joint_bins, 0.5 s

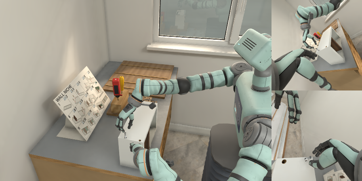R joints 86 4 -37 61 73 -89 40, 576 155 239, 2 4 -100, 70 71 4, 20, tips 13 23 105, 20 55 106, 5 55 105. L joints 29 53 14 106 122 -105 4, 480 316 234, 15 -21 -97, -55 79 -26, 81, tips 12 10 103, 20 -89 104, 5 -90 106. Torso joints 243. Base. Camera 330 887 912, 22 -82 -52, -97 -25 -2

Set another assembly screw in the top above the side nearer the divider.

109 177 131 182 151 96 162 61 128 128 128 128 128 128 128 128 128 128 129 128 128 129 128 128 255 128 128 128 128 128 128 128 128 128 127 128 128 128
